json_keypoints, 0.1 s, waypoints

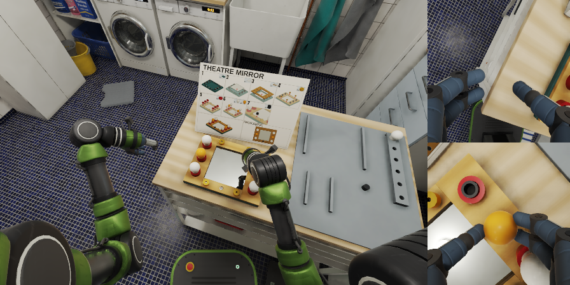R 440 -164 78, 20 -28 -94, -82 -57 0, 29, tips 0 -23 144, 12 24 146, -12 24 147. L 510 250 112, 28 -19 -94, 5 -98 21, 32, tips 0 25 146, 12 -24 147, -12 -24 146. Base. Head 0 57. Camera 103 1 792, 54 0 -84, 0 -100 0
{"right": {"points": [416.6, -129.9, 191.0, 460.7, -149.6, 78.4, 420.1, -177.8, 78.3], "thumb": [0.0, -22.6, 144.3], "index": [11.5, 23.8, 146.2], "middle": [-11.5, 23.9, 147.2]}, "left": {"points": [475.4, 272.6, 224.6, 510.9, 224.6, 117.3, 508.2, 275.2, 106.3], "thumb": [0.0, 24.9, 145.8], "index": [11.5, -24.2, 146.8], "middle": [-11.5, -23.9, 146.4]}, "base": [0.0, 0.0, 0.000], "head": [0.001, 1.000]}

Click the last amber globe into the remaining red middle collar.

{"right": {"points": [417.2, -130.2, 193.8, 462.1, -149.0, 81.0, 418.6, -178.9, 81.0], "thumb": [0.0, -25.0, 144.4], "index": [11.5, 26.0, 146.3], "middle": [-11.5, 26.3, 147.2]}, "left": {"points": [474.9, 271.3, 224.6, 510.6, 224.2, 117.0, 507.7, 274.7, 106.4], "thumb": [0.0, 24.8, 145.9], "index": [11.5, -24.3, 146.7], "middle": [-11.5, -24.3, 146.5]}, "base": [-0.1, -0.1, 0.001], "head": [-0.013, 0.996]}
